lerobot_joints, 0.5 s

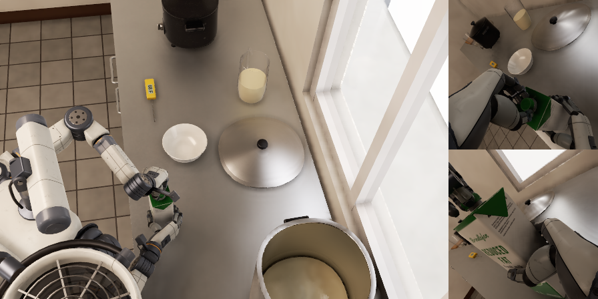R joints -31 16 -13 109 -141 -6 -132, 381 -98 110, 60 76 -25, 79 -61 5, 61, tips 18 10 125, 21 87 125, 4 86 126, -13 86 122, -28 85 109. L joints 94 -7 -97 99 62 -102 121, 378 -103 242, 0 1 -100, -96 -29 0, 19, tips 15 -30 124, 21 -65 125, 4 -62 125, -12 -58 122, -28 -60 109. Torso joints 756. Camera -271 -727 1764, 49 30 -82, 57 -82 4
{"right_j1.pos": -30.6, "right_j2.pos": 16.4, "right_j3.pos": -12.5, "right_j4.pos": 109.0, "right_j5.pos": -141.0, "right_j6.pos": -5.8, "right_j7.pos": -131.8, "right_grip.pos": 64, "right_thumb_x.pos": 18.0, "right_thumb_y.pos": 9.9, "right_thumb_z.pos": 124.7, "right_index_x.pos": 21.0, "right_index_y.pos": 86.5, "right_index_z.pos": 125.2, "right_middle_x.pos": 3.8, "right_middle_y.pos": 86.2, "right_middle_z.pos": 125.6, "right_ring_x.pos": -12.6, "right_ring_y.pos": 86.3, "right_ring_z.pos": 122.0, "right_little_x.pos": -27.6, "right_little_y.pos": 85.4, "right_little_z.pos": 109.0, "left_j1.pos": 94.3, "left_j2.pos": -7.3, "left_j3.pos": -97.3, "left_j4.pos": 98.8, "left_j5.pos": 62.2, "left_j6.pos": -102.4, "left_j7.pos": 121.2, "left_grip.pos": 20, "left_thumb_x.pos": 15.1, "left_thumb_y.pos": -29.5, "left_thumb_z.pos": 124.0, "left_index_x.pos": 20.7, "left_index_y.pos": -65.2, "left_index_z.pos": 125.4, "left_middle_x.pos": 3.8, "left_middle_y.pos": -62.3, "left_middle_z.pos": 124.6, "left_ring_x.pos": -12.4, "left_ring_y.pos": -58.4, "left_ring_z.pos": 121.8, "left_little_x.pos": -27.7, "left_little_y.pos": -60.3, "left_little_z.pos": 109.5, "t1.pos": 756.1}

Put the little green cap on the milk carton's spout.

{"right_j1.pos": -31.0, "right_j2.pos": 15.9, "right_j3.pos": -11.9, "right_j4.pos": 109.7, "right_j5.pos": -142.8, "right_j6.pos": -4.7, "right_j7.pos": -130.3, "right_grip.pos": 48, "right_thumb_x.pos": 19.1, "right_thumb_y.pos": 57.8, "right_thumb_z.pos": 110.7, "right_index_x.pos": 20.5, "right_index_y.pos": 57.2, "right_index_z.pos": 120.9, "right_middle_x.pos": 4.0, "right_middle_y.pos": 69.5, "right_middle_z.pos": 122.1, "right_ring_x.pos": -12.7, "right_ring_y.pos": 81.7, "right_ring_z.pos": 121.9, "right_little_x.pos": -28.1, "right_little_y.pos": 83.1, "right_little_z.pos": 109.5, "left_j1.pos": 94.6, "left_j2.pos": 12.7, "left_j3.pos": -98.4, "left_j4.pos": 112.8, "left_j5.pos": 56.3, "left_j6.pos": -68.5, "left_j7.pos": 73.4, "left_grip.pos": 4, "left_thumb_x.pos": 17.6, "left_thumb_y.pos": -48.3, "left_thumb_z.pos": 118.0, "left_index_x.pos": 20.2, "left_index_y.pos": -54.2, "left_index_z.pos": 122.4, "left_middle_x.pos": 4.4, "left_middle_y.pos": -58.4, "left_middle_z.pos": 123.4, "left_ring_x.pos": -12.4, "left_ring_y.pos": -59.2, "left_ring_z.pos": 121.8, "left_little_x.pos": -27.6, "left_little_y.pos": -60.3, "left_little_z.pos": 109.5, "t1.pos": 753.7}
